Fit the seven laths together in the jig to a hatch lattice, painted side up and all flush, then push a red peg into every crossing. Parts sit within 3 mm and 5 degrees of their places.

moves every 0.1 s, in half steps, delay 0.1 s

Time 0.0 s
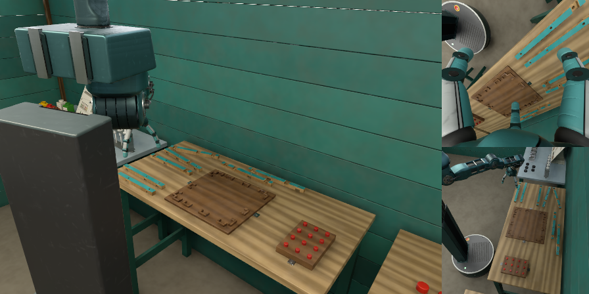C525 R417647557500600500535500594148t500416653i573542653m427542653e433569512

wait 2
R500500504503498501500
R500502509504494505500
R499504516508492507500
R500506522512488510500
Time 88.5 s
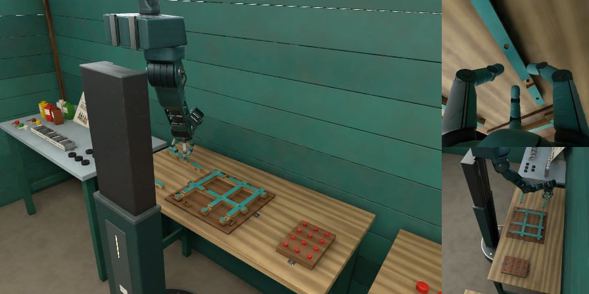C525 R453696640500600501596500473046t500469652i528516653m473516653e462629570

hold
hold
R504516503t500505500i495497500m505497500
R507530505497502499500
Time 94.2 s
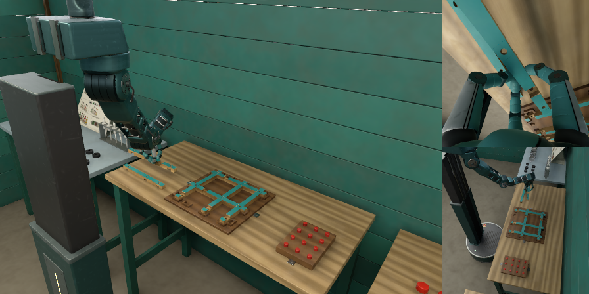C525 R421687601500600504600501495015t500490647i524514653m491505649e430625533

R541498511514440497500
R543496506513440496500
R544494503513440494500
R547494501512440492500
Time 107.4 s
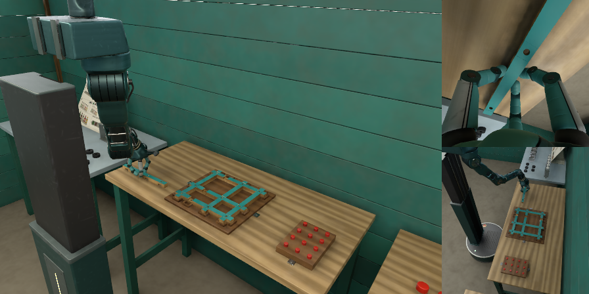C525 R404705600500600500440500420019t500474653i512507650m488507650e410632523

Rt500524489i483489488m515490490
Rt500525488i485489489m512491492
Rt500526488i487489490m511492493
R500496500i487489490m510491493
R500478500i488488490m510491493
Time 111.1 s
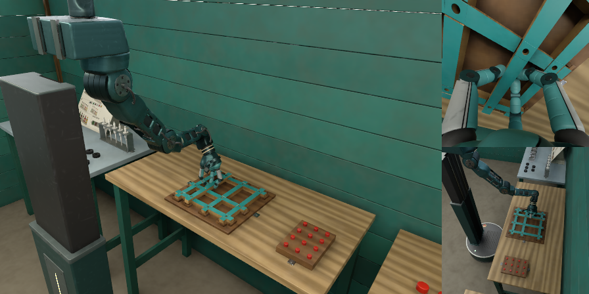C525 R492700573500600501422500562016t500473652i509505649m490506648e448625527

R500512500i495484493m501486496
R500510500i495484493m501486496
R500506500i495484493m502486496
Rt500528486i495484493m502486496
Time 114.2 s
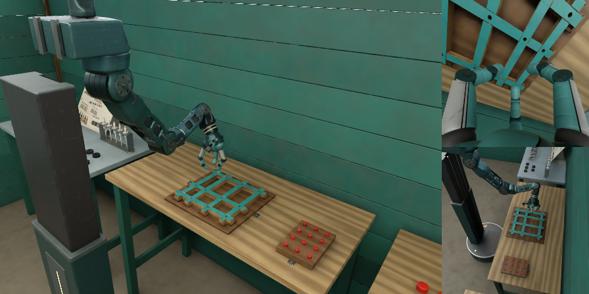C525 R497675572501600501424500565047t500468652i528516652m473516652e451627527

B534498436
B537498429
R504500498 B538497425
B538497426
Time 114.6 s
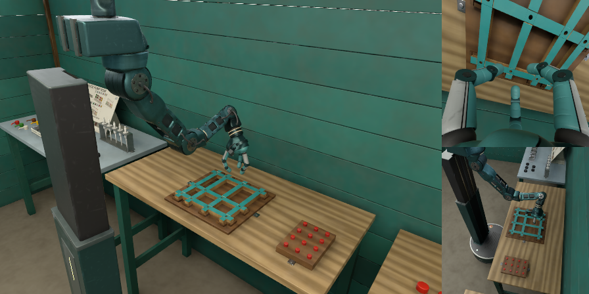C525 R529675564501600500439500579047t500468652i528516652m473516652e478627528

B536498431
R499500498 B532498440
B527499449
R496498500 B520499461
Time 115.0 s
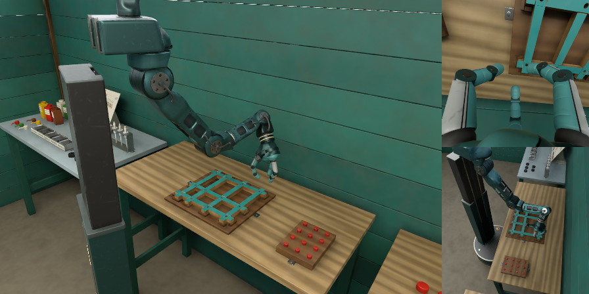C525 R555675550501600500454500589047t500468652i528516652m473516652e494627525

B512499477
hold
R494498501
R495498503
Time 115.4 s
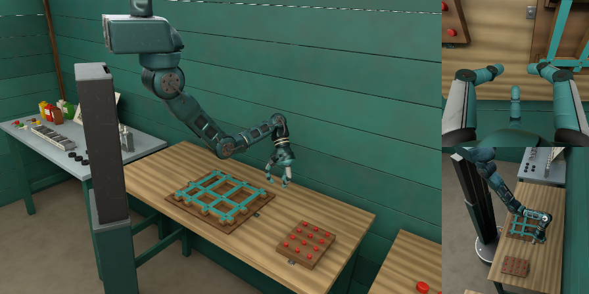C525 R565675543501600500461500592047t500468652i528516652m473516652e502627523

hold
hold
hold
hold
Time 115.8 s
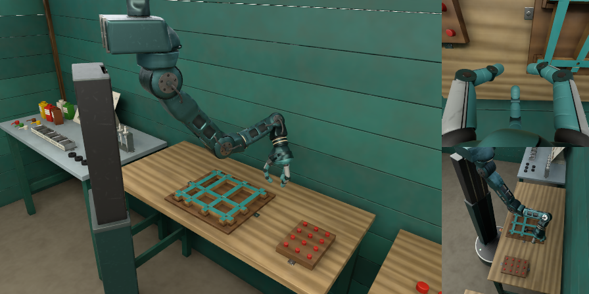C525 R564675544501600500461500592047t500468652i528516652m473516652e502627523

hold
hold
hold
hold
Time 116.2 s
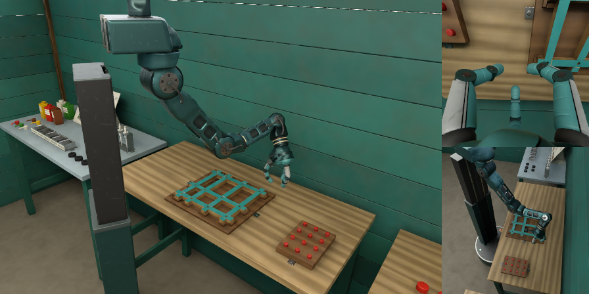C525 R564675544501600500461500592047t500468652i528516652m473516652e502627523

R502508499e500506500
R500522500e500522500
R500538500e500538500
R498546501e500546500
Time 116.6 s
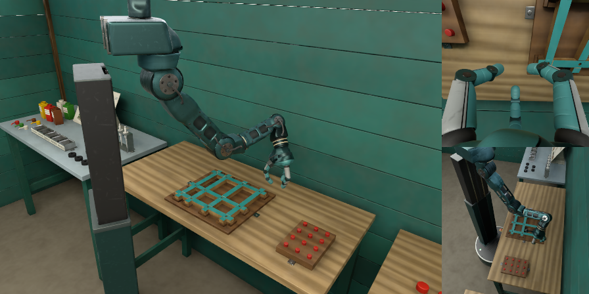C525 R564677544501600500461500592047t500468652i528516652m473516652e502628523

R500544500e500544500
R500534500e500538500
R500518500e500522500
hold
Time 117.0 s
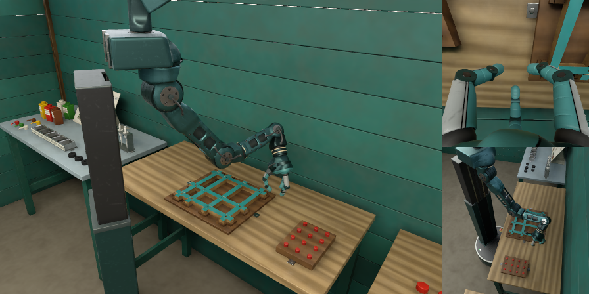C525 R564687544501600500461500592047t500468652i528516652m473516652e502638523

hold
hold
hold
R520504468t500504500i497498500m503498500
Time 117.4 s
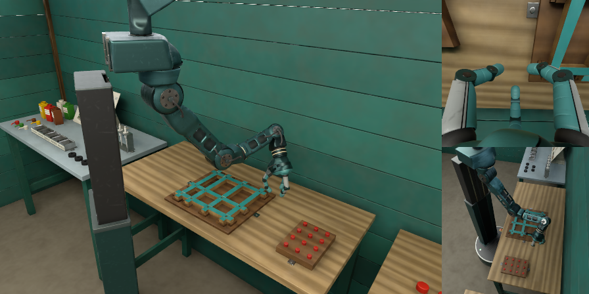C525 R564687544501600500461500592047t500468652i528516652m473516652e502638523

R542506435t500509500i492495500m508495500
R557506408t500501500i497498500m502499500
R566506394500498500500t500508497i489493496m511494496
R569508386t500503500i498499500m502499500
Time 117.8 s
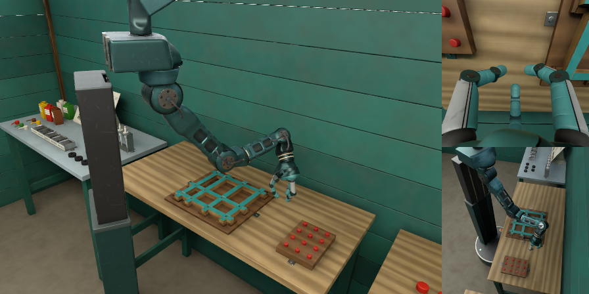C525 R571688532501600500461500592035t500474652i523513652m478513652e506638518

R566512392498498501500t500503501i497498501m503498501
R550526416t500501502i499500502m500500502
R534538446t500501500i498499500m501499500
R516528474t500510496i487493494m513493494
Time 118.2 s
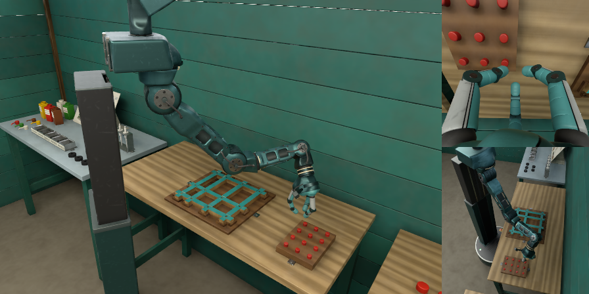C525 R584691510499600500460500591028t500477652i519511652m481511652e514634509

Rt500502500i499500500m501499500
R500500500t500504499i495497498m504497498
Rt500497502i506503503m495503503
R500502500t500500501i501501502m499501502
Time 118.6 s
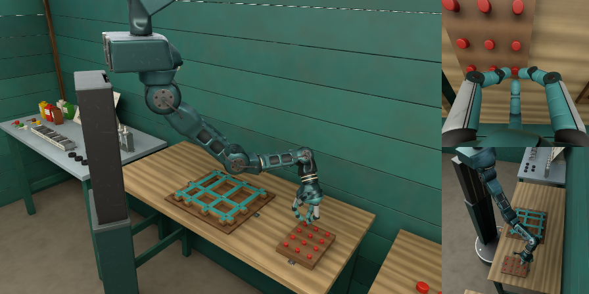C525 R587695507500600500460500591016t500482651i513508650m486508650e515633507

R500514500t500502501i499500502m500500502
R500524500t500504501m503498501
R500524500t500504500i496497500m504498500
R500516500t500505500i495497500m504497500
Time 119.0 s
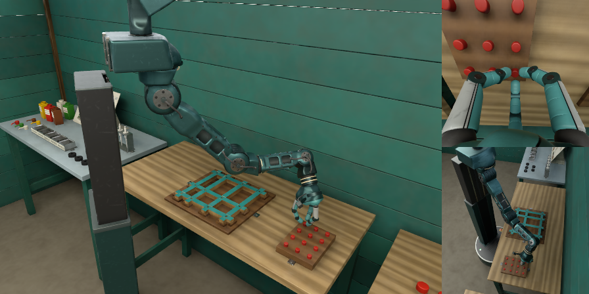C525 R587697507500600500460500591016t500483652i514508653m485508653e516633507

R500508500t500505500m505497500
Rt500504498i494497497m506497497
Rt500509495i488493492m512493492
Rt500513492i483490488m517490488
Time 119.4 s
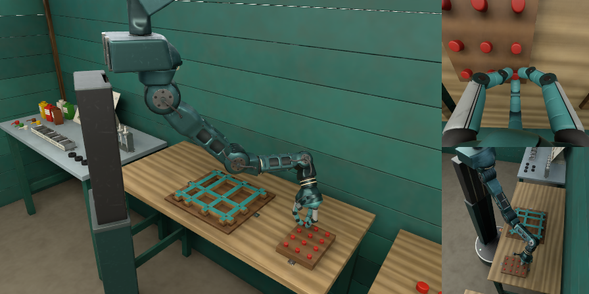C525 R587699507500600500460500591011t500486653i512507653m488507653e516633508

Rm516491490
Ri485491490
Rt500512494
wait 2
R500474500
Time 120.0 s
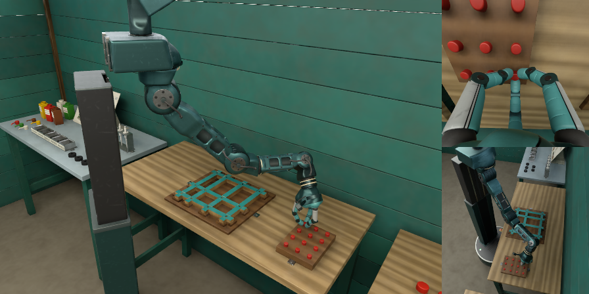C525 R587699507500600500460500591010t500487652i511506652m489507652e516633508

R497448504
R487438515500496500500
R472448529501492502500
R447468555501484502500
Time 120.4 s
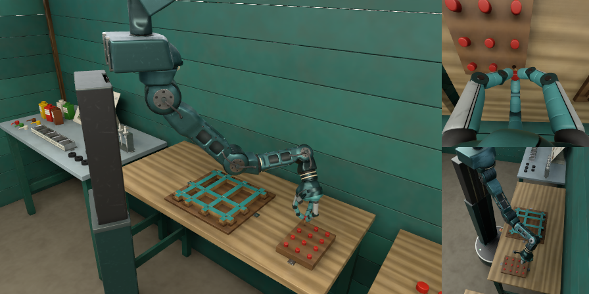C525 R586691508501600500459500591010t500487652i511506652m489507652e514634508

R427488578500478500500
R415500590500476500500
R414502593500476500500
R413502591501476502500
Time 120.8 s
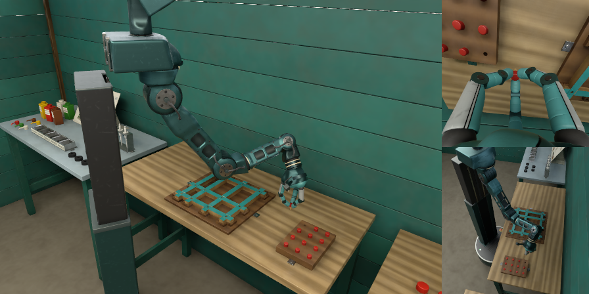C525 R572687523501600500446500584010t500487652i511506652m489507652e502642512

R415500590499476503500
R415500590501474502500
R417500589501474502500
R415502590501476502500
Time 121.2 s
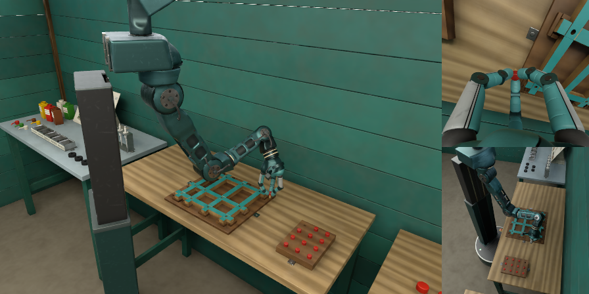C525 R554687542501600500432501573010t500487652i511506652m489507652e490647517

R415500590500476500500
R414500588501476502500
R415500590501476502500
R416500592501476502500
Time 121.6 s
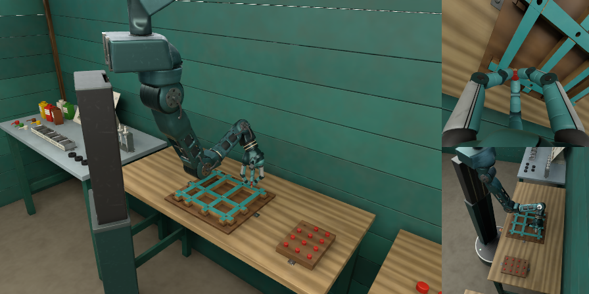C525 R535687561501600499420501560010t500487652i511506652m489507652e481648523

R416500592501476502500
R415500590501476502500
R415500590503476501500
R416500588503476501500
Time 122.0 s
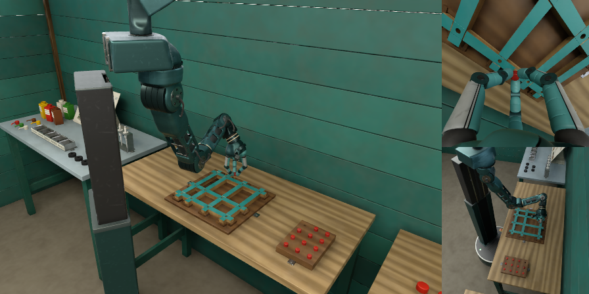C525 R515687583500600499410501543010t500487652i511506652m489507652e473646533

R419502586501476502500
R437516566500480500500
R457528545500488500500
R479524521
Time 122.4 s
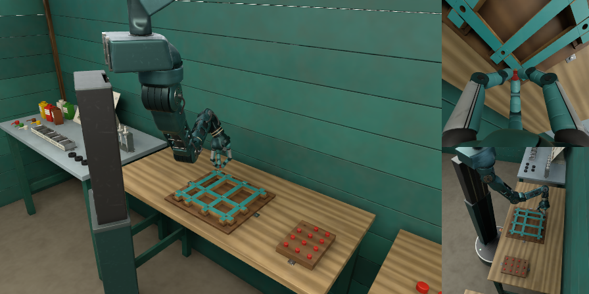C525 R500689599501600499404501528010t500487652i511506652m489507652e468642541

R495508507503498501500
hold
hold
hold
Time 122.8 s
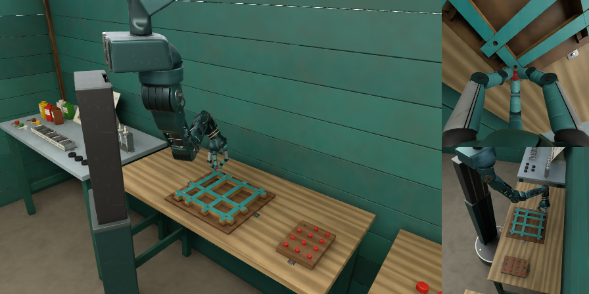C525 R498691601500600500404500527010t500487652i511506652m489507652e468642542

hold
R502504499
R501508497
R501510497
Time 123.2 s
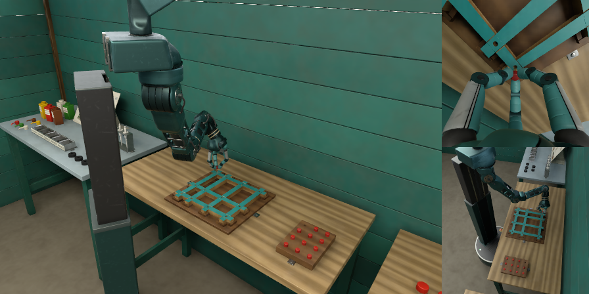C525 R498691601500600500404500527010t500487652i511506652m489507652e468642541

R501510497
R502510499
R500512500
R500512500
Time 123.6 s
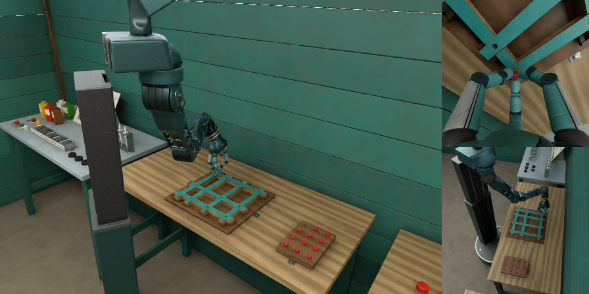C525 R498694601500600500404500527010t500487652i511506652m489507652e468642541

R500512500
R500512500
R500512500
R500510500
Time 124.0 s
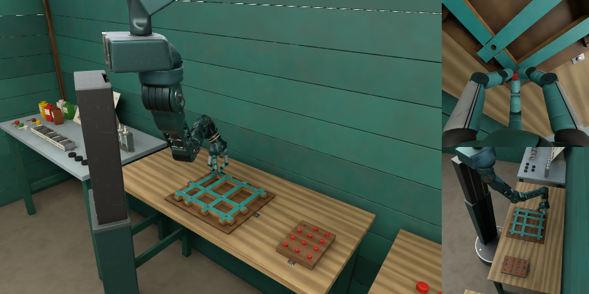C525 R498696601500600500404500527010t500487652i511506652m489507652e468642541

R500508500
hold
hold
R500502500498498501500t500508496i490494494m510494494
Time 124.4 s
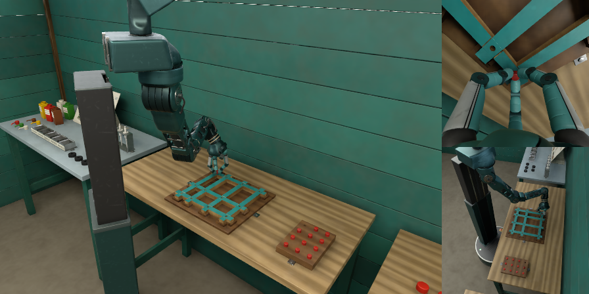C525 R498697601500600500404500527009t500487652i511506652m489507652e468642541

R500500500498496501500t500502499i498498499m502499499
Rt500499500i501500500m499500500
R500500500500498500500t500499500i501501500m499501500
R500500500500498500500t500498500i501501500m498501500
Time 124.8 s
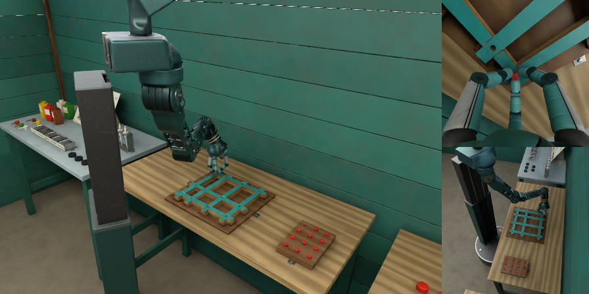C525 R498697601500600500403500525012t500485652i512507652m487507652e468642541

R500496500t500498500i502501500m498501500
R500478500t500496500i504502500m496502500
R503460496
R516458479
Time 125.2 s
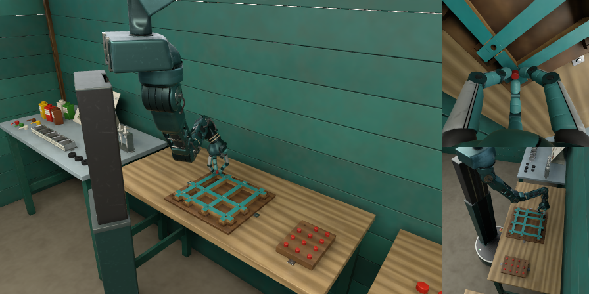C525 R498696601500600500403500524017t500483652i514508652m485508652e468642541

R534470455t500499500
R556484428t500499500
R572494410500502500500
R577500402i501500500
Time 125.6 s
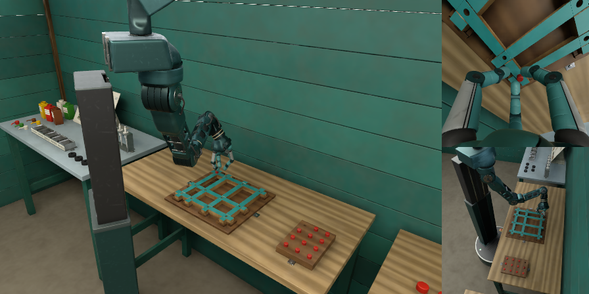C525 R505689592500600500403500524022t500480652i517510652m483510652e470646535

R576502401500502500500
R576500401
R575500403
R577500402497502499500
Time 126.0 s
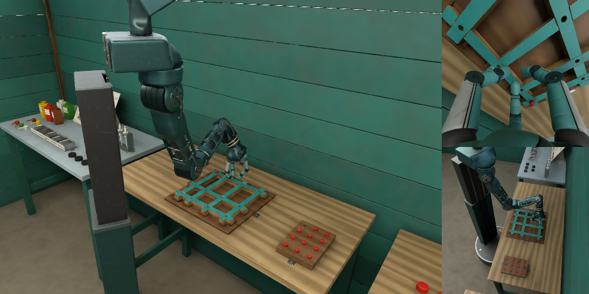C525 R523689568500600501403499526023t500480652i517510652m483510652e474652518

R577500402
R576500401499502498500
R577500402500502500500
R577500402500502500500
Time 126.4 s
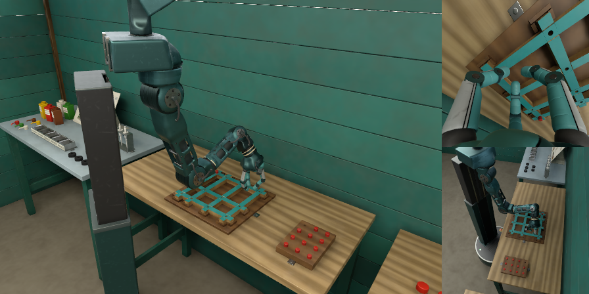C525 R538689550500600500404500527023t500480652i517510652m483510652e477653511

R577500402499502498500
R574500402499504498500
R575500403
R577500402499502498500
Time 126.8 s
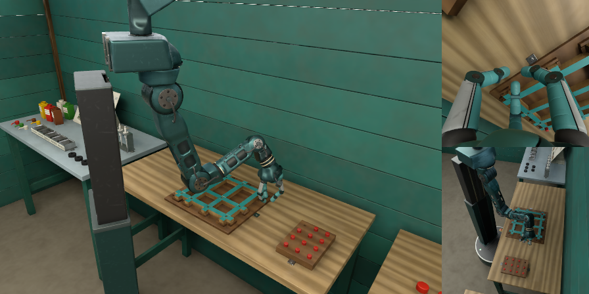C525 R554689529499600500404499529023t500480652i517510652m483510652e482653506

R577500402
R577500402499502498500
R573506407
R555522426499502498500
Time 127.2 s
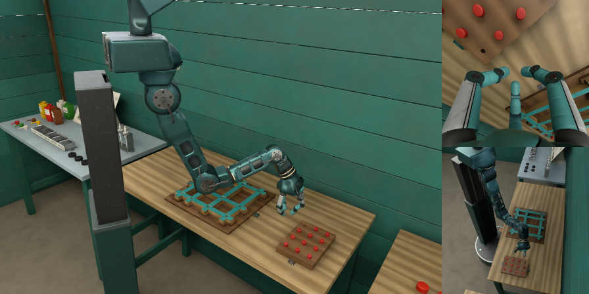C525 R570689508499600500405499530023t500480652i517510652m483510652e492650500

R535536454
R516528479
hold
hold
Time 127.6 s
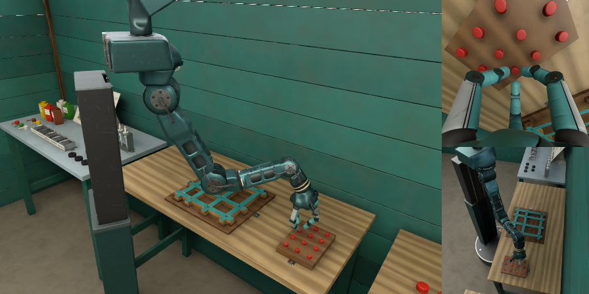C525 R579695497499600500405499531023t500480652i517510652m483510652e498647496

hold
R499514503t500503500i498499500m502499500
R499526503t500505500i496498500m504498500
R499526503
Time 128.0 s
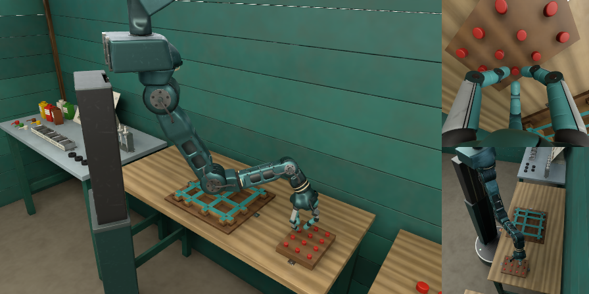C525 R579696497500600500405500531021t500481652i517510652m484510652e497648497

R501516502t500505500i496497500m504498500
R500508500t500505500i496497500m504498500
Rt500505500i496497500m504498500
R498502501t500502499i497498498m503498498
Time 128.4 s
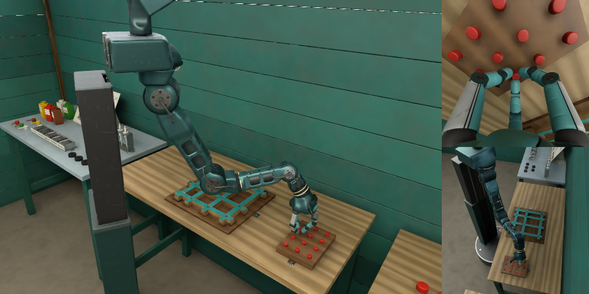C525 R579699497500600500405500531013t500486653i513508653m487508653e497648497

Rt500507496i491495494m509495494
R498504501500500500500t500511493i485491490m515492490
Rt500513493i484491490m516491490
hold
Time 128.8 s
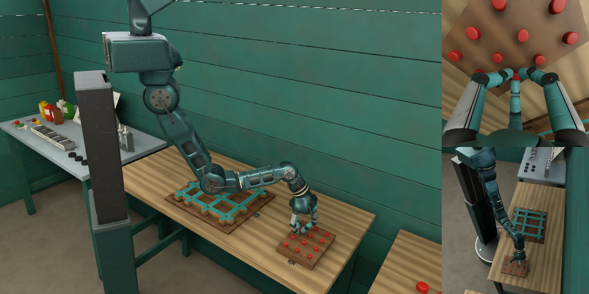C525 R579699497500600500405500531010t500487652i512507652m489507651e496648497

Rm515492491
R500500500
hold
R500496500
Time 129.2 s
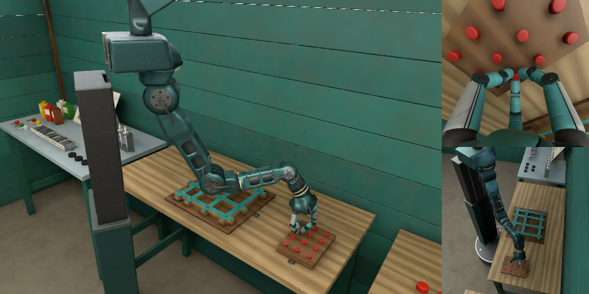C525 R579699497500600500405500531010t500487652i512507652m489507651e497648497

R500474500
R497448504
R484438512500498500500
R466446526500494500500
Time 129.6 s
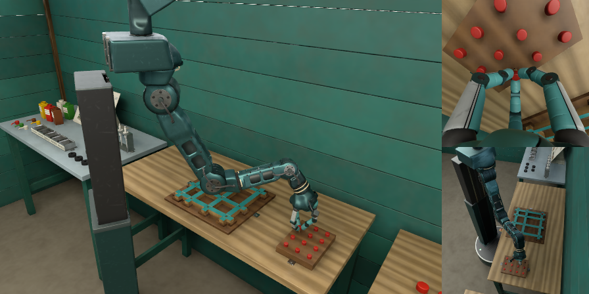C525 R579694498500600500405500531010t500487652i512507652m489507651e497648497

R435468545500490500500
R413488563500486500500
R401500570501484502500
R399502571501484502500
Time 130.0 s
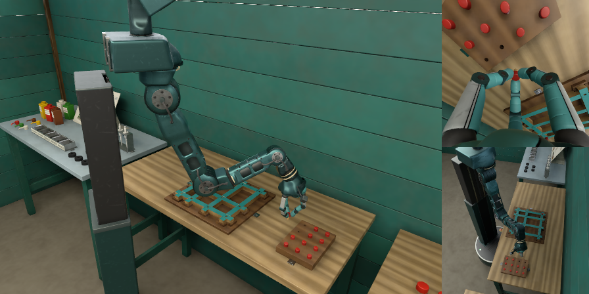C525 R566687506501600500403501524010t500487652i512507652m489507651e488652499

R399502571501484502500
R401502570499484503500
R402502572499484503500
R400502573501484502500
